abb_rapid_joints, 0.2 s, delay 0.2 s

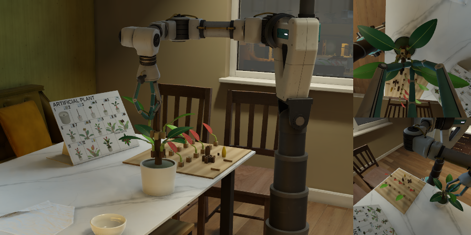R joints 91 29 -93 88 -94 97 -69, 520 -95 290, -3 -18 -98, 62 -77 12, 4, tips 0 -8 199, 7 3 199, -8 5 199. Torso joints 458. Base. Camera 656 1736 698, -13 -97 -22, -99 13 1
MoveAbsJ [90.6,29.1,-92.9,88.4,-93.6,97.4,-69.0], vmax, fine, tool0;
g_MoveTo 3.9;
Set_thumb [0.0,-8.0,199.3];
Set_index [7.4,3.4,198.9];
Set_middle [-7.7,4.7,198.9];
Set_torso [457.9];
Set_base [0.0,0.0,0.0];

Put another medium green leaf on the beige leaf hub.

MoveAbsJ [89.9,29.8,-93.2,90.1,-94.0,96.7,-67.9], vmax, fine, tool0;
g_MoveTo 0.0;
Set_thumb [0.0,-1.6,197.1];
Set_index [-0.8,-1.9,195.2];
Set_middle [0.1,0.3,195.9];
Set_base [-0.1,0.1,0.0];
